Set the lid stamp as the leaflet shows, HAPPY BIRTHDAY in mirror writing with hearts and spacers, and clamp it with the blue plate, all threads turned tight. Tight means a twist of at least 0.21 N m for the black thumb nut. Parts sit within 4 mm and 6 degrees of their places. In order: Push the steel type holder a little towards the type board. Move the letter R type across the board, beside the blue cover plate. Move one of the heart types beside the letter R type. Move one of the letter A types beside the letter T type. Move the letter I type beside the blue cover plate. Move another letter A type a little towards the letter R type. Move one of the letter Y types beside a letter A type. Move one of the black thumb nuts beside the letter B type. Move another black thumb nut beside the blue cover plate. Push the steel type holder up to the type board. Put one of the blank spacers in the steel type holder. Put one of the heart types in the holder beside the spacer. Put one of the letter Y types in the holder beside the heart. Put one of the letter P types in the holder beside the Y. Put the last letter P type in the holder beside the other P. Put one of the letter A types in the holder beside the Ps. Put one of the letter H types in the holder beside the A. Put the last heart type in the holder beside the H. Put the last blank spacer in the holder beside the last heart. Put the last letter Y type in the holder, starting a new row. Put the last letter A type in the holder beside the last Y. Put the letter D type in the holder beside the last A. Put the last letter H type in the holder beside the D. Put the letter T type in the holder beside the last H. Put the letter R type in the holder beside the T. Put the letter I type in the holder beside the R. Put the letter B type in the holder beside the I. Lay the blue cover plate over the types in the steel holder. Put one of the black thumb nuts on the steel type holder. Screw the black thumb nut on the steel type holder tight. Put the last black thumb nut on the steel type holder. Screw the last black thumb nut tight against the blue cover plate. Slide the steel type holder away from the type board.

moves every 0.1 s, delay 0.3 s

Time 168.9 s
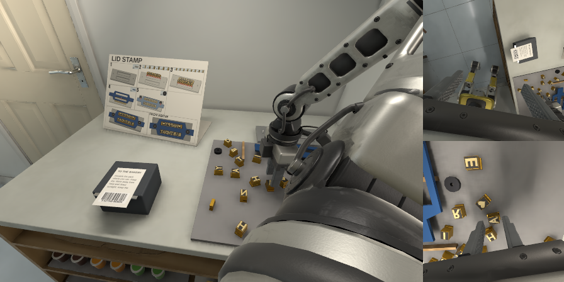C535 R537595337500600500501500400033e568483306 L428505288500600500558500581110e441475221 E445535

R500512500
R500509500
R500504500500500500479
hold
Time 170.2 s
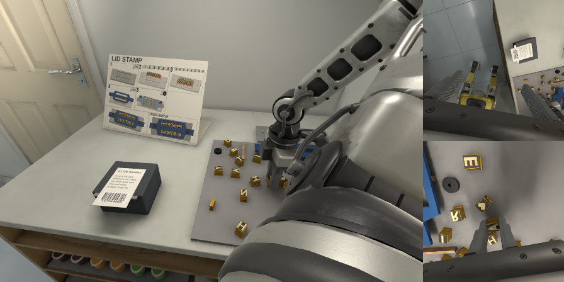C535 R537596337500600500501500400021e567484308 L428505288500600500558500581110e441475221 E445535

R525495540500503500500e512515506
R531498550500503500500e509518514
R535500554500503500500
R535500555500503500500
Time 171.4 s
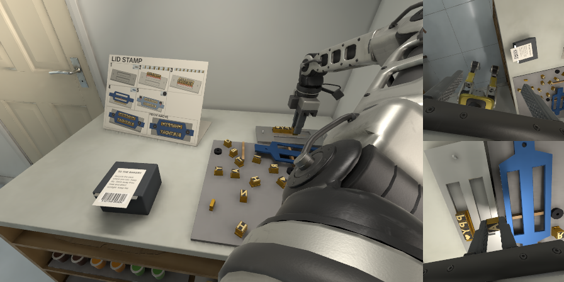C535 R572590391500600499490499400021e576509322 L428505288500600500558500581110e441475221 E445535

R511510516
R506514507500501500500
R502515502
R500513501
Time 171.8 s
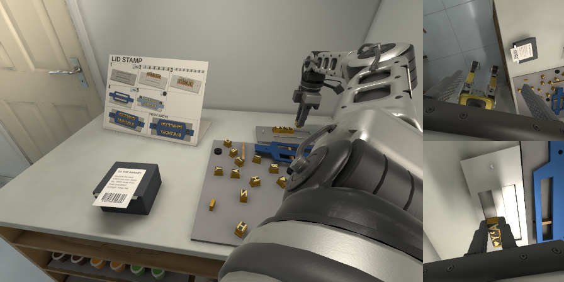C535 R579591403500600500488500401021e570525333 L428505288500600500558500581110e441475221 E445535

R500509500501500499500
hold
hold
hold
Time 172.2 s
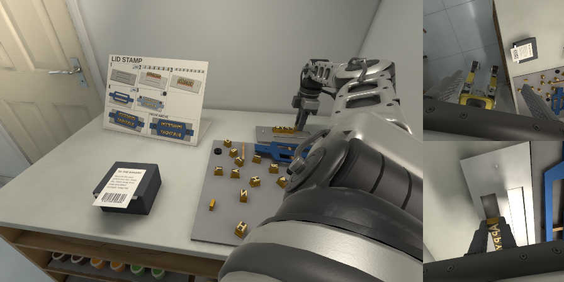C535 R581598405500600500487500401021e568532335 L428505288500600500558500581110e441475221 E445535

R500501500
R500502500
R500503500
R499504500
R498503501
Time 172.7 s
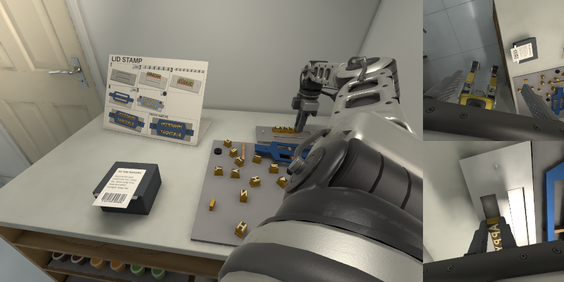C535 R581598405500600500487500401021e568531335 L428505288500600500558500581110e441475221 E445535

R497501503
R497500502
R497501501
R499503501
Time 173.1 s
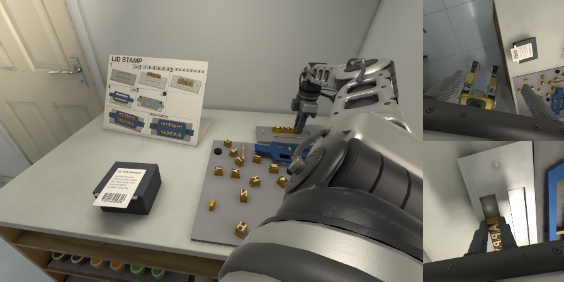C535 R581600405500600500487500401021e568532335 L428505288500600500558500581110e441475221 E445535

R499504500
hold
hold
R499502500500500501512
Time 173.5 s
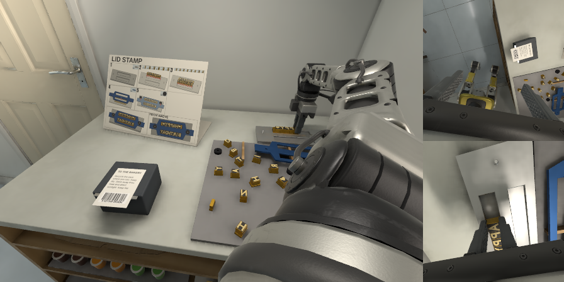C535 R580600405501600500487500401021e568533335 L428505288500600500558500581110e441475221 E445535

hold
hold
hold
R501498500
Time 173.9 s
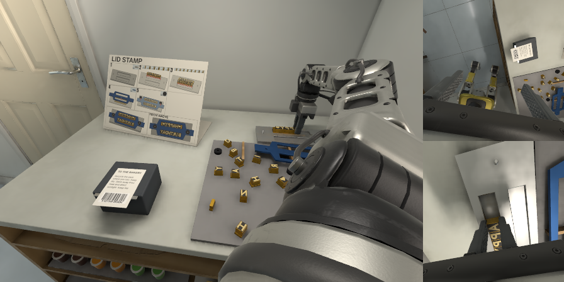C535 R580601405500600500487500401021e568532335 L428505288500600500558500581110e441475221 E445535

R501493500
R500487500
R496484496500502499500
R491484490500506499500
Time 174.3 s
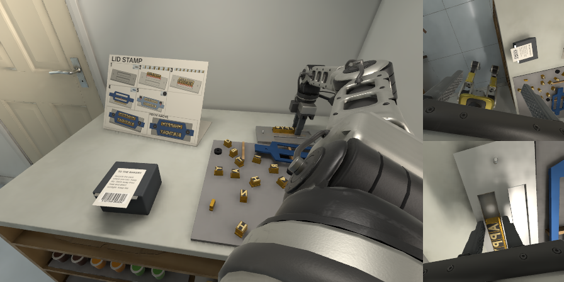C535 R580601405500600500487500401033e568532335 L428505288500600500558500581110e441475221 E445535

R483487480500511500500
R477491471500514501500
R471495462499518501500
R465498455499522501500
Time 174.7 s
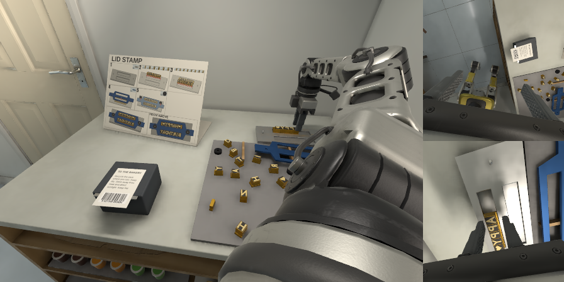C535 R578596404501600500485500401033e570525333 L428505288500600500558500581110e441475221 E445535

R461501451499524500500
R460501450500525500500
R460500450500525501500
R460500450499525501500e487470484
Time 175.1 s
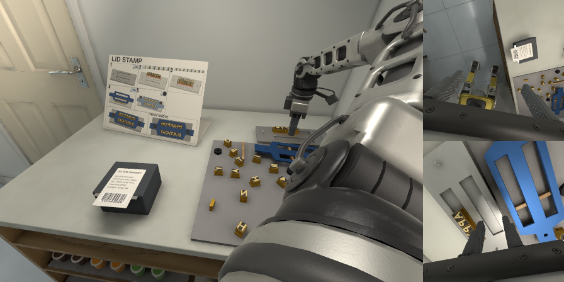C535 R566592388500600500458500409033e573506323 L428505288500600500558500581110e441475221 E445535

R459501451499525501500
R460503451499524500500
R462504453499523500500e475478494
R464506455500522500500e483487497
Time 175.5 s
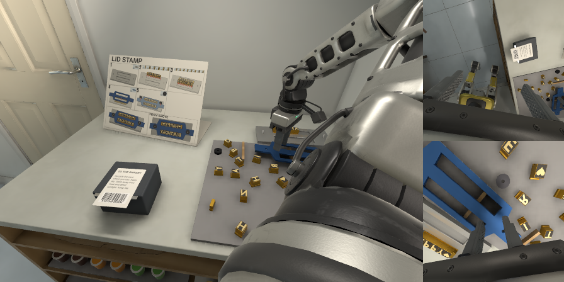C535 R549592367500600500427501431033e569491315 L428505288500600500558500581110e441475221 E445535

R471507464500518501500e492495500
R480505477499512501500e498500502
R490503488499507501500e501502502
Re502502501
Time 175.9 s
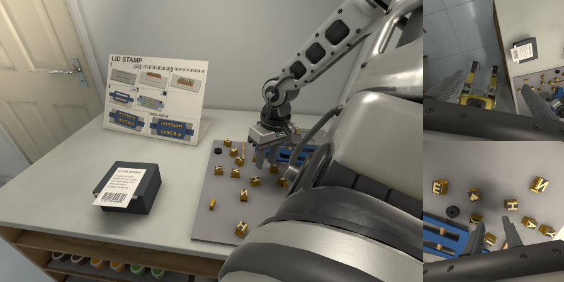C535 R535593349501600500410501456033e559481312 L428505288500600500558500581110e442475221 E445535

R499501499
hold
hold
R500502501
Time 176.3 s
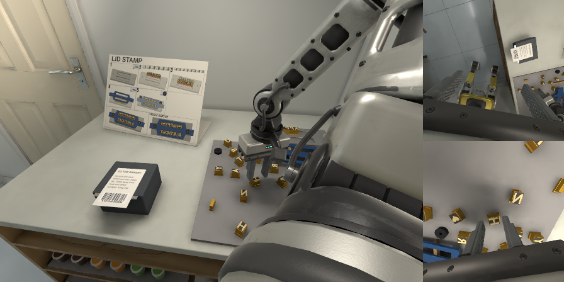C535 R527595340500600500404500471033e558481313 L428505288500600500558500581110e441475221 E445535

R500507501e502506506
R500511501e502509509
R500513500e501509511
R500510500e500507509
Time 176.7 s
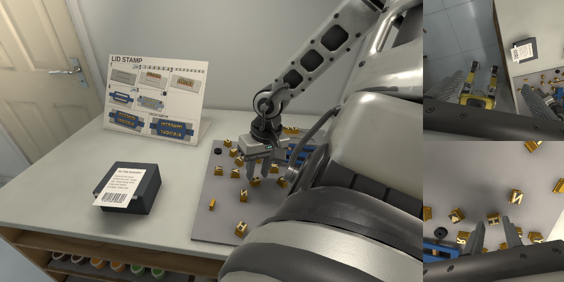C535 R527596340500600500404500471033e558481313 L428505288500600500558500581110e441475221 E445535

R500506500500500500479e500504505
Re500502501
hold
hold
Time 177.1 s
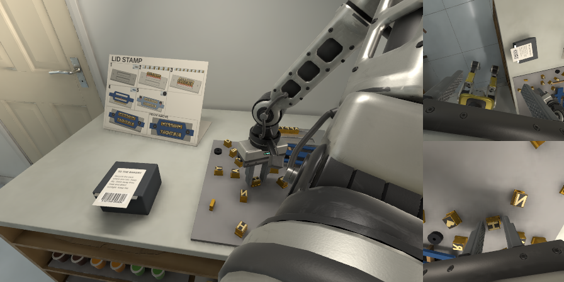C535 R527600340500600499404500471033e559485317 L428505288500600500558500581110e441475221 E445535

hold
R500495500
R500487500
R501480501e512494483
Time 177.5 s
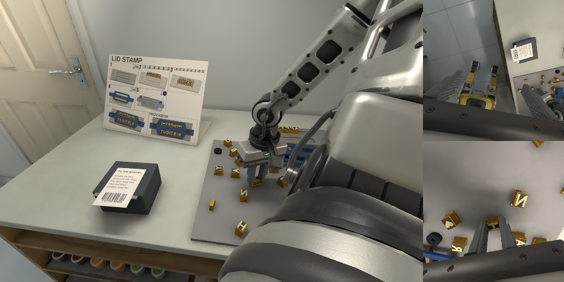C535 R527601340500600499404500471021e559485317 L428505288500600500558500581110e441475221 E445535

R501477501e519498481
R507480508500496500500e521503484
R515486517500491500500e520507489
R524493528500486500500e519513495
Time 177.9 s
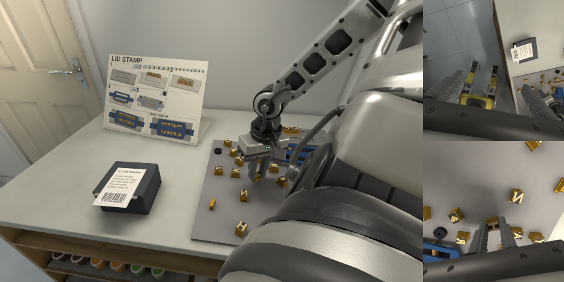C535 R527595340500600500404500471021e561483313 L428505288500600500558500581110e441475221 E445535

R533497537500482500500
R538499543501478499500
R540500544501477499500
R540500545501477500500
